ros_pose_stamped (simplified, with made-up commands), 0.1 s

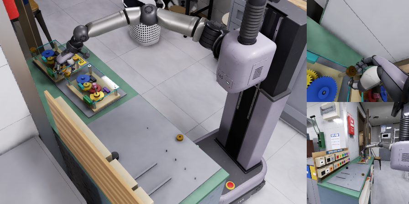R 622 -472 88, 1 0 -100, 97 -24 1, 31, tips 12 17 104, 20 60 105, 5 61 105, -9 35 48. Base. Camera 845 648 1054, -35 -58 -74, -85 52 0
pose: {position: {x: 0.6223, y: -0.4721, z: 0.0880}, orientation: {x: 0.786, y: 0.618, z: 0.005, w: 0.001}}
gripper: {position: 0.0307}
thumb: {thumb_x: 0.0116, thumb_y: 0.0172, thumb_z: 0.1039}
index: {index_x: 0.0199, index_y: 0.0600, index_z: 0.1052}
middle: {middle_x: 0.0046, middle_y: 0.0610, middle_z: 0.1052}
ring: {ring_x: -0.0086, ring_y: 0.0353, ring_z: 0.0484}
base: {forward: 0.0000, left: 0.0000, turn_left: 0.000}

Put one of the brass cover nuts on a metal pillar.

pose: {position: {x: 0.6225, y: -0.4897, z: 0.0887}, orientation: {x: 0.781, y: 0.624, z: 0.001, w: 0.002}}
gripper: {position: 0.0098}
thumb: {thumb_x: 0.0136, thumb_y: 0.0327, thumb_z: 0.1014}
index: {index_x: 0.0189, index_y: 0.0503, index_z: 0.1038}
middle: {middle_x: 0.0052, middle_y: 0.0515, middle_z: 0.1032}
ring: {ring_x: -0.0086, ring_y: 0.0342, ring_z: 0.0528}
base: {forward: 0.0000, left: -0.0001, turn_left: 0.000}
